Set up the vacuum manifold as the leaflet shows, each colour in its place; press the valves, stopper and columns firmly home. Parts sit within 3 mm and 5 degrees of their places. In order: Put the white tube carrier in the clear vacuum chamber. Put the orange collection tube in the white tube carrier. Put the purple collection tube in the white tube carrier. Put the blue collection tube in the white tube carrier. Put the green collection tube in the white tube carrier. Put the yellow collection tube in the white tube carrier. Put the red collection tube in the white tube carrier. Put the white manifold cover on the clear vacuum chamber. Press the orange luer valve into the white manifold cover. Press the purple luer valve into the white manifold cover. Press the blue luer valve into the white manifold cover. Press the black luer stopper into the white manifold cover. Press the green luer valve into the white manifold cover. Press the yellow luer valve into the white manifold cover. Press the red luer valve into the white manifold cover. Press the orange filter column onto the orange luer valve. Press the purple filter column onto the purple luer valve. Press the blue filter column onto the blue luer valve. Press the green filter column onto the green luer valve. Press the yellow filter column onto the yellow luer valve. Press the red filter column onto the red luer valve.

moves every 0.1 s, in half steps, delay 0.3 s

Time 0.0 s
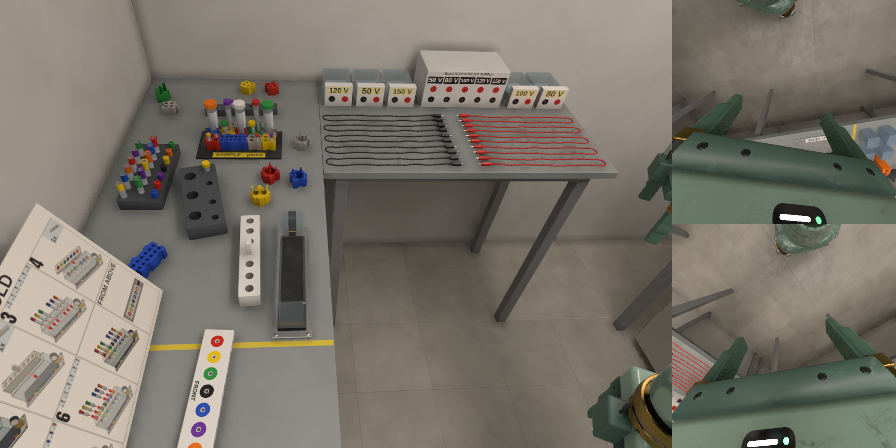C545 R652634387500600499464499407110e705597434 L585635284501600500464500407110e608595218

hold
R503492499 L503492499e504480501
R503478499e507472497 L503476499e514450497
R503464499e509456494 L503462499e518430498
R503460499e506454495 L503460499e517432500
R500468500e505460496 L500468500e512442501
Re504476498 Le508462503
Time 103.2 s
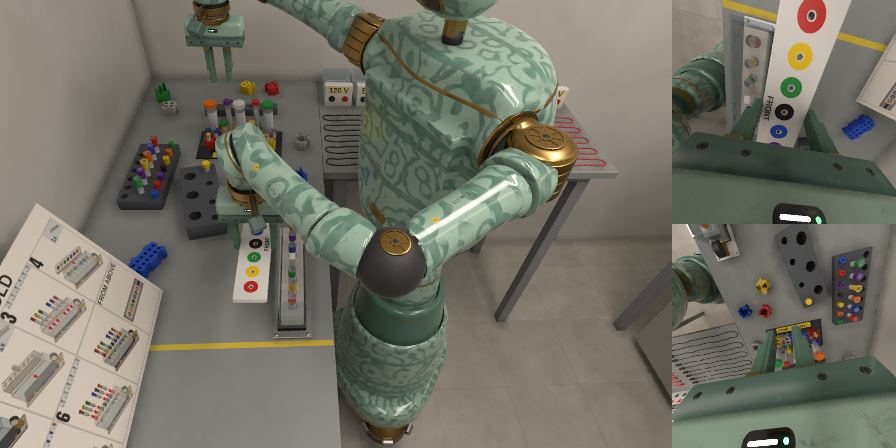C545 R447620470500600499400500493022e465590536 L473660386501600500400501495058e526609337

L530508516
L549514524500498500500
L561520528
L559530527498498499500
L550536523498498499500
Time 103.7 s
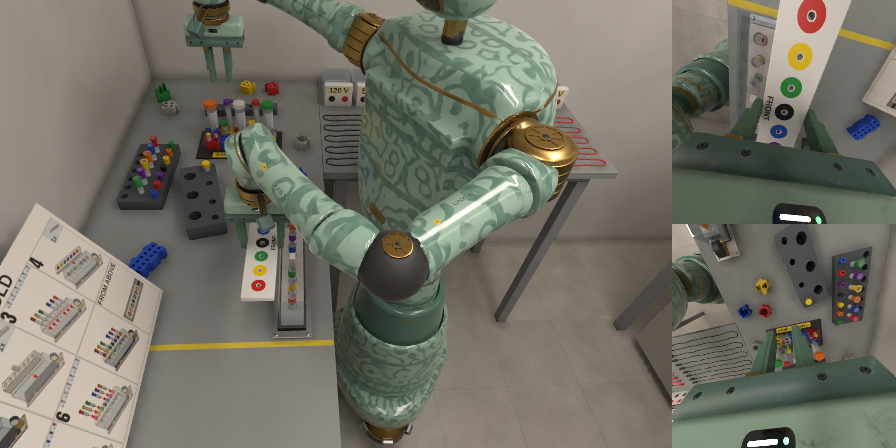C545 R447620470501600499400500493022e465590536 L479662389500600500400500494058e527609335

L529536515
L511528505
L504514501
hold
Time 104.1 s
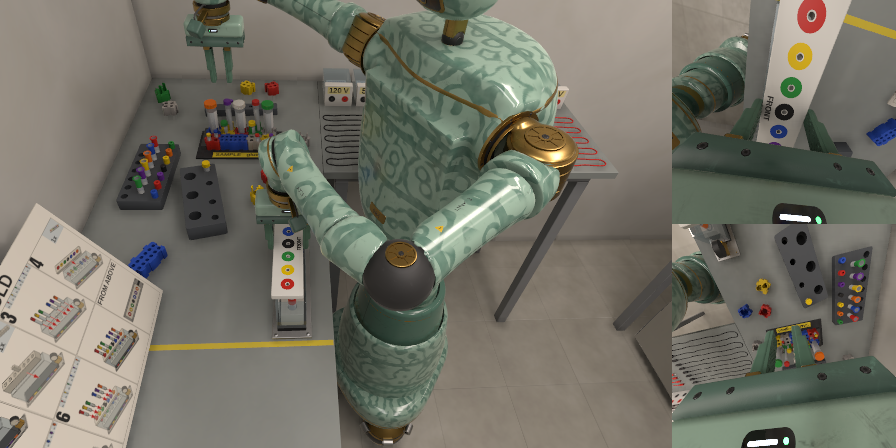C545 R447620470500600499400500493022e465590536 L489669393500600499400500493058e529613334

hold
hold
L500502500
L500510500
L500514500
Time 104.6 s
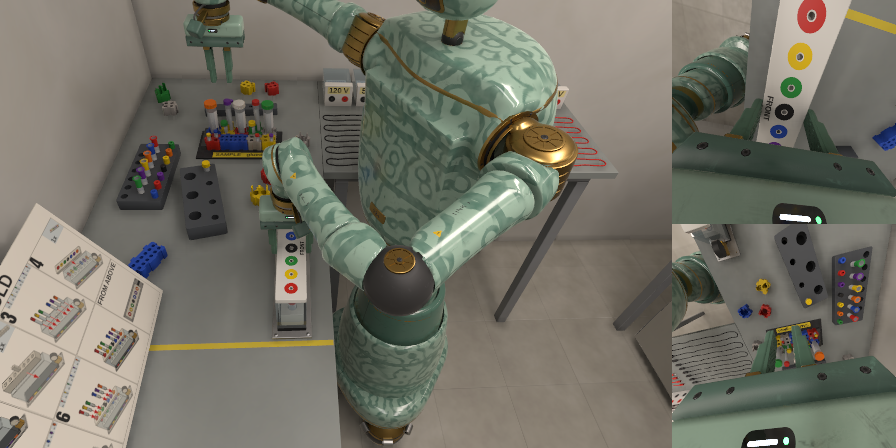C545 R447620470500600499400500493022e465590536 L489671394501600500400501493058e529614334

L500516500
hold
L500510500
L500508500
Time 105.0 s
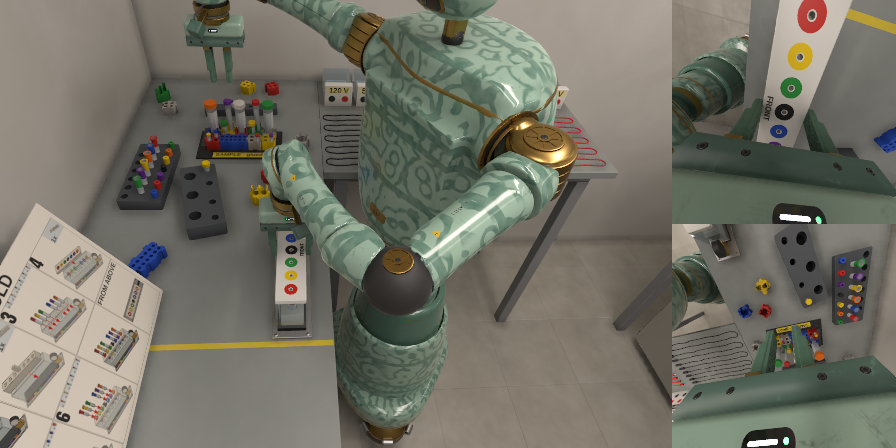C545 R447620470500600499400500493022e465590536 L489673394501600499400501493058e529615334

L500506500
L503504499
hold
hold
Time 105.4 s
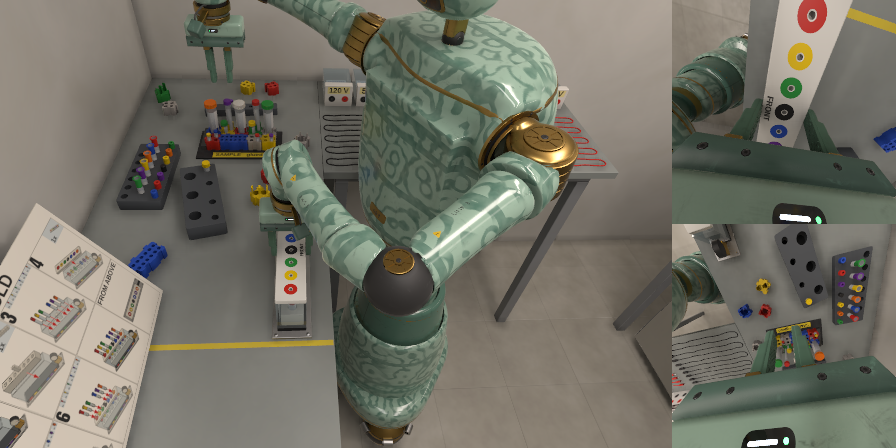C545 R447620470500600499400500493022e465591536 L489673394501600499400501493058e529615334

hold
L501500503503500499500
L498494506506500499500
hold
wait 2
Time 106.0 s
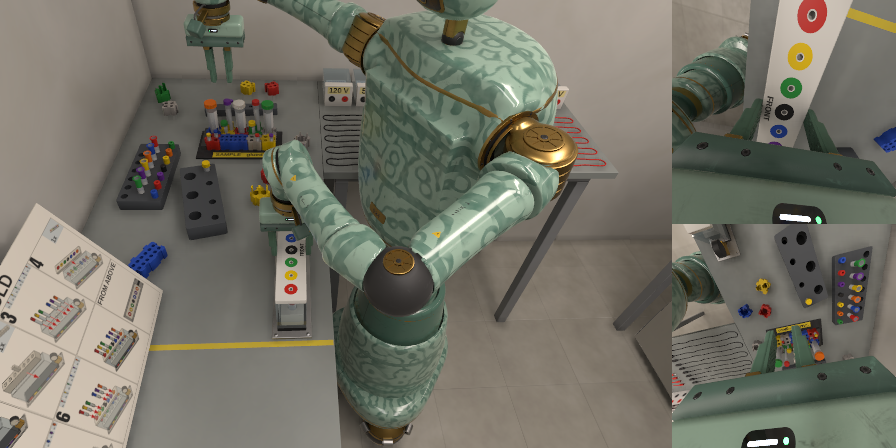C545 R447620470500600499400500493022e465590536 L489673394501600500400501493058e529616334

hold
L502506501
L502514501
L501518498
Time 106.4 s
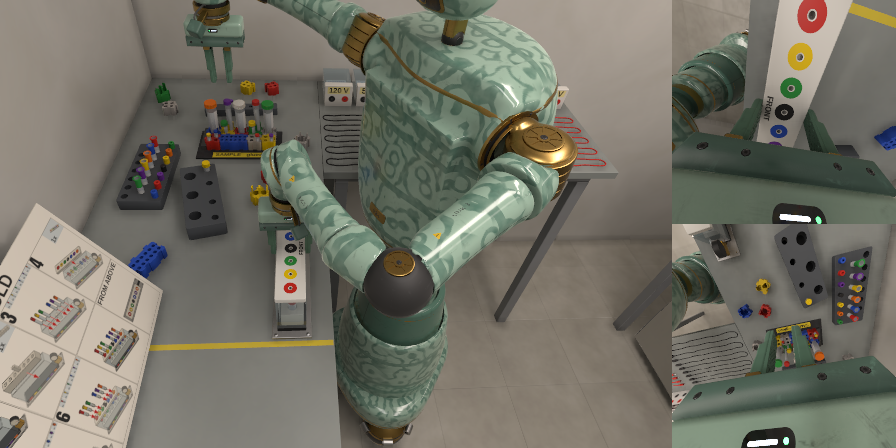C545 R447620470500600499400500493022e465590536 L489672394501600502400501493058e529616334

L501514498
L501510498
L501508498
L501506498
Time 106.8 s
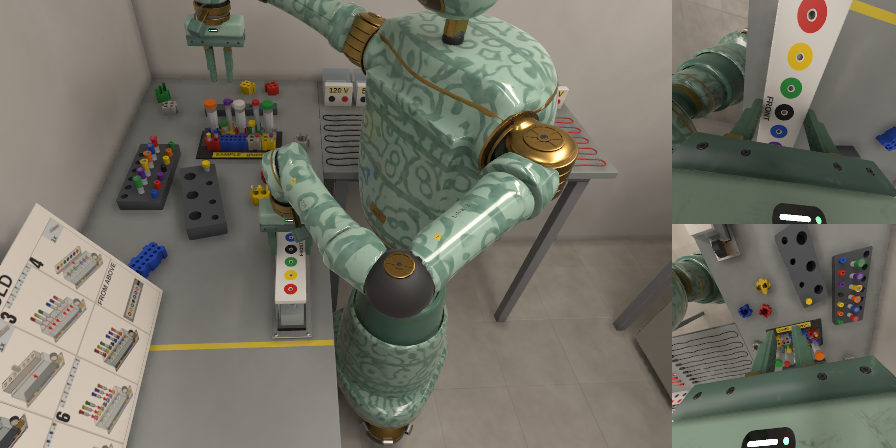C545 R448620470500600499400500493022e465590536 L489674395501600502400501493058e529617334

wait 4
L500498500500500500500
hold
hold
hold
L500500500500500500511
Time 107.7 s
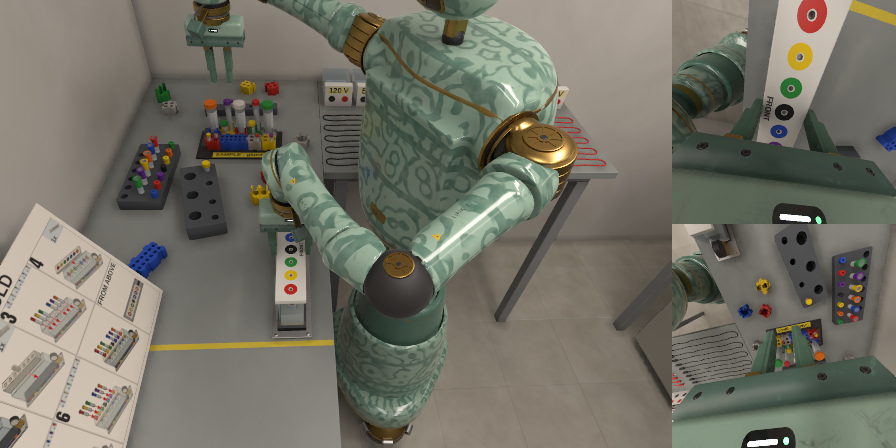C545 R447620470500600499400500493022e465590536 L489674395501600502400501493058e529617334

hold
hold
hold
hold
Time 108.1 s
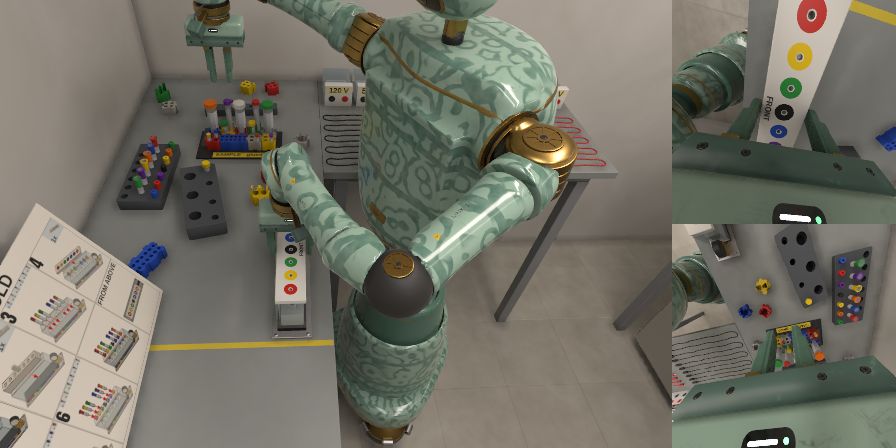C545 R447620470500600499400500493022e465590536 L489674395501600502400501493069e529617334

hold
R496502502 L503494499
R484512509 L503480499
R470526516 L503458495
R451540525 L510434482
R437550532 L521420466
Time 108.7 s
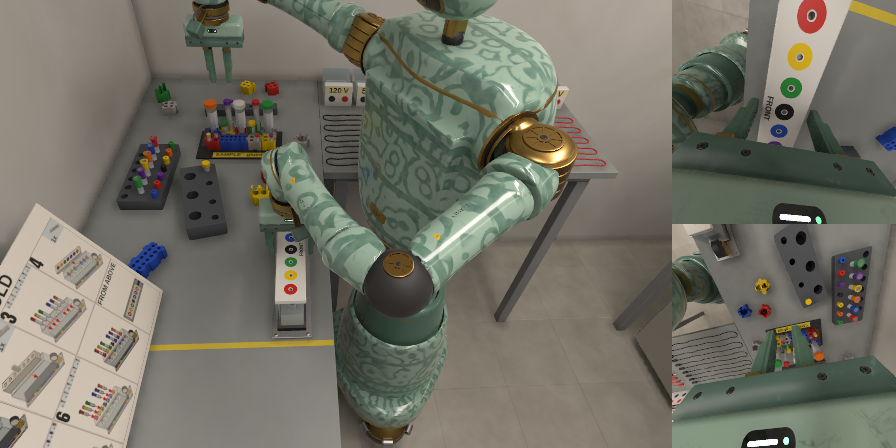C545 R446621471500600499400500494022e465591537 L489672394501600502400501493069e529615334

R428558538 L535426442
R428560538 L545440424
R425562538 L552446414
R425560538 L553448413498500499500e581472446
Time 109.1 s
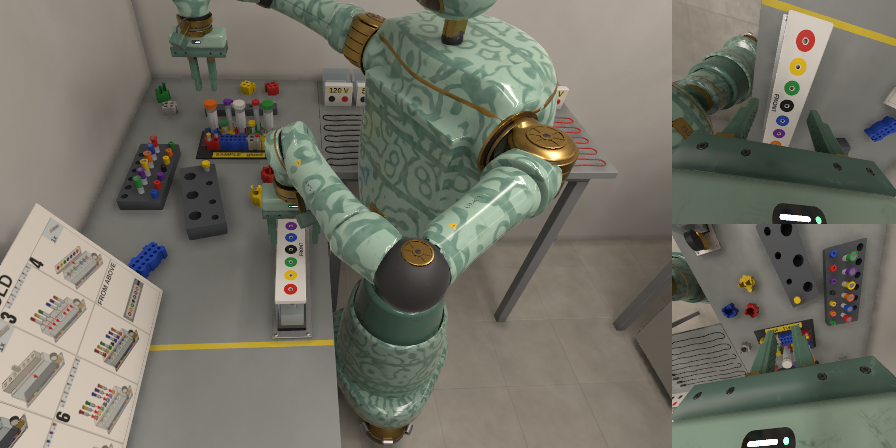C545 R433632477501600499400501494022e466595539 L493658387500600502400501493069e535604327

R424560540502498501500 L552450414
R425562538 L552450414
R425562538 L551448412
R430564534 L551450412
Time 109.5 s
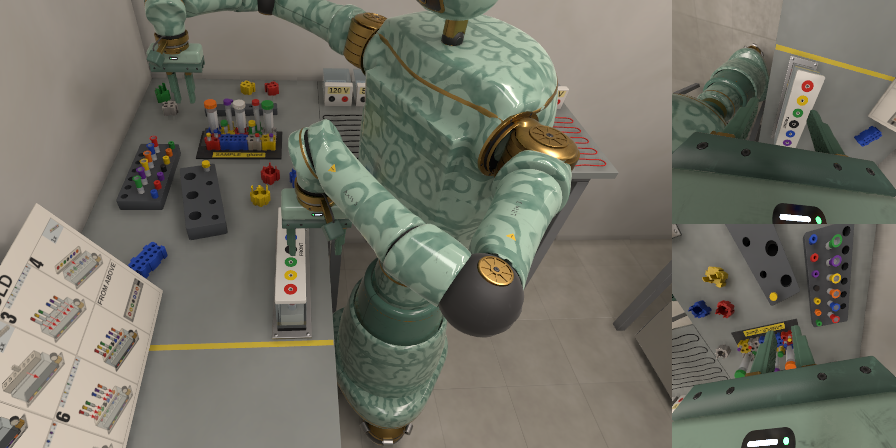C545 R417645484501600499400501493022e465599538 L504646370500600502400500493069e552598315

R437576532 L551448412497500498500
R452582523 L552450414
R470584516 L553448413
R485574507 L552450414
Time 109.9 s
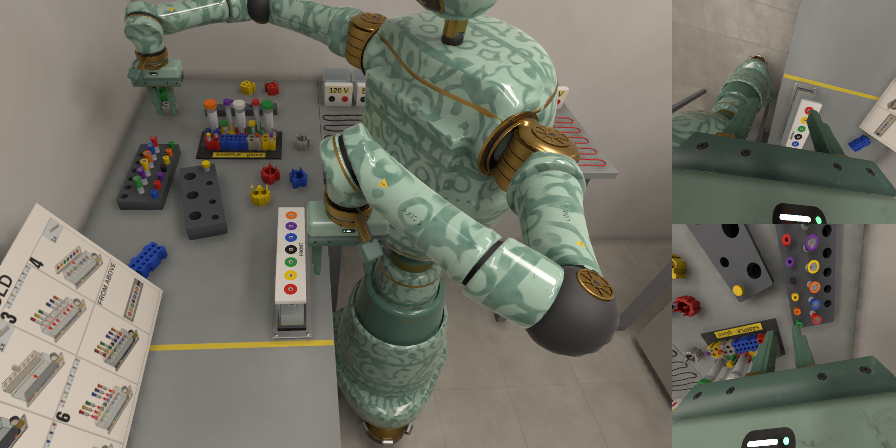C545 R401660491501600499400501493022e461603532 L515636351500600501400501493069e573593309

R496552502 L547454421
R500532500 L541460431
R501514498 L530472450
L518484471
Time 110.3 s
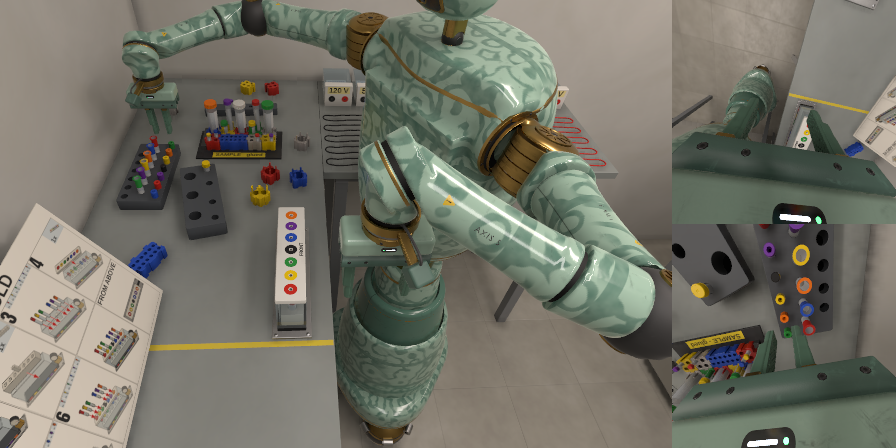C545 R397675493501600499400501493022e459609529 L526625334501600501400501493069e590591308

L507492486
hold
hold
hold
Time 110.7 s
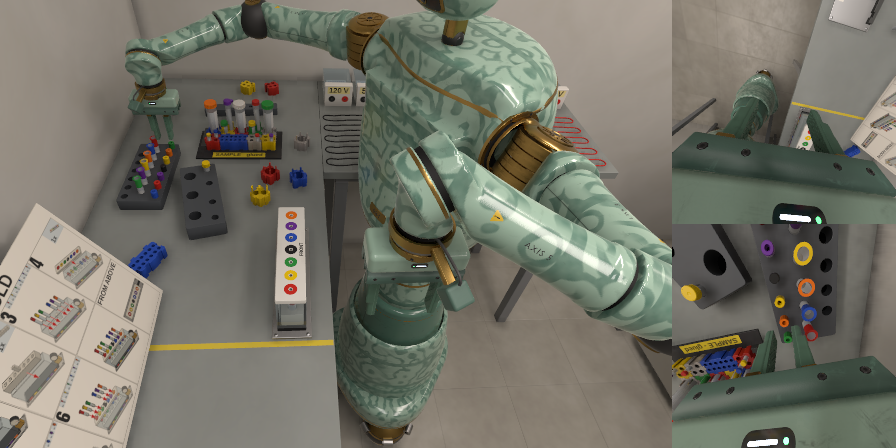C545 R397677493500600499400500493022e459610529 L530621327501600501400501493069e595591309

R502516501
R501534503
R501546503498498499500
R499550504
R501542503
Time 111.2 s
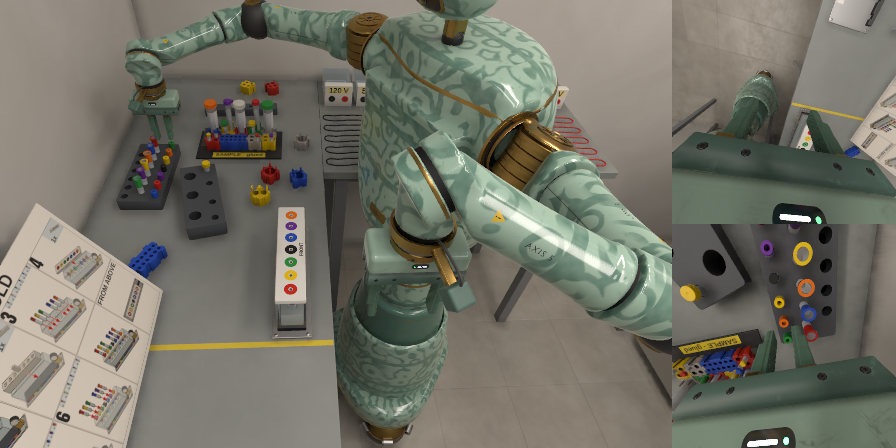C545 R397679493500600499400500493022e459611529 L530621327501600501400501493069e595591309

R502530501 L502500501
R500514500
R500504500
hold
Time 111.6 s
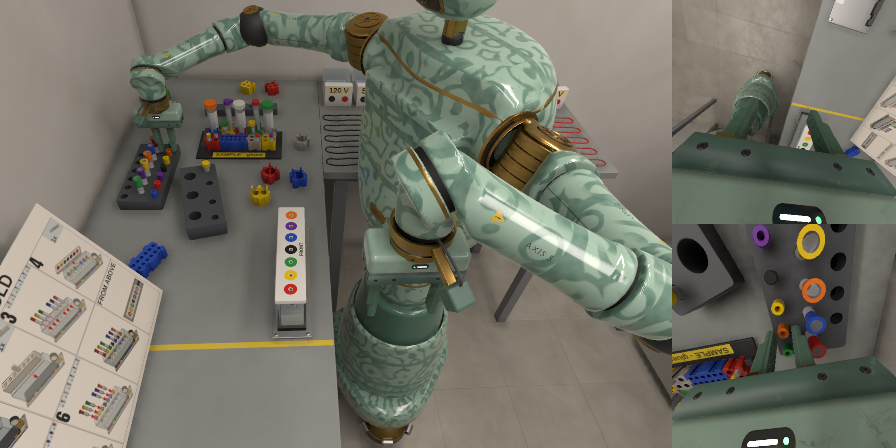C545 R397689494501600498400501492022e459615527 L530621327501600500400501493069e595591309

hold
hold
R502500501500500500478
hold
hold
